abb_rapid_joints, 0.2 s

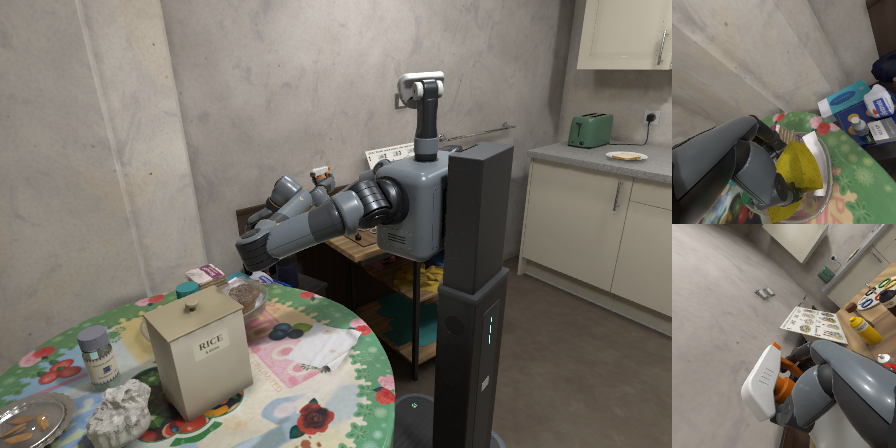R joints 76 24 -125 31 32 -72 -143, 834 -358 213, 94 -33 -1, -33 -94 1, 42, tips 17 22 123, 27 87 125, 6 75 125, -15 76 121. L joints 43 63 -51 126 35 -102 87, 543 222 175, -5 12 -99, -89 -46 -1, 31, tips 17 -16 124, 25 -63 125, 6 -62 125, -14 -61 122. Torso joints 653. Base. Camera -567 1017 762, 64 -67 -37, -74 -67 -5
T_ROB_R: MoveAbsJ [75.8,23.5,-125.0,31.0,31.7,-72.2,-143.2], vmax, fine, tool0;
T_ROB_R: g_MoveTo 42.1;
T_ROB_R: Set_thumb [17.0,22.1,123.0];
T_ROB_R: Set_index [27.2,86.8,124.9];
T_ROB_R: Set_middle [5.6,74.8,124.6];
T_ROB_R: Set_ring [-15.2,76.1,121.0];
T_ROB_L: MoveAbsJ [43.4,62.7,-50.6,126.4,34.9,-101.5,86.9], vmax, fine, tool0;
T_ROB_L: g_MoveTo 30.5;
T_ROB_L: Set_thumb [17.0,-15.6,124.2];
T_ROB_L: Set_index [24.9,-62.6,125.0];
T_ROB_L: Set_middle [5.6,-62.5,125.4];
T_ROB_L: Set_ring [-13.8,-61.0,121.6];
Set_torso [653.0];
Set_base [0.0,0.0,0.0];

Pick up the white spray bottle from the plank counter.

T_ROB_R: MoveAbsJ [75.8,23.7,-124.9,31.3,31.7,-72.3,-143.1], vmax, fine, tool0;
T_ROB_R: g_MoveTo 24.8;
T_ROB_R: Set_thumb [18.0,30.0,121.9];
T_ROB_R: Set_index [27.3,82.8,125.0];
T_ROB_R: Set_middle [5.6,68.8,123.6];
T_ROB_R: Set_ring [-15.3,75.6,121.0];
T_ROB_L: g_MoveTo 15.4;
T_ROB_L: Set_thumb [17.1,-25.0,123.3];
T_ROB_L: Set_index [24.9,-58.4,124.6];
T_ROB_L: Set_middle [5.6,-59.6,123.9];
T_ROB_L: Set_ring [-13.8,-59.5,121.2];
Set_base [0.1,0.0,0.0];
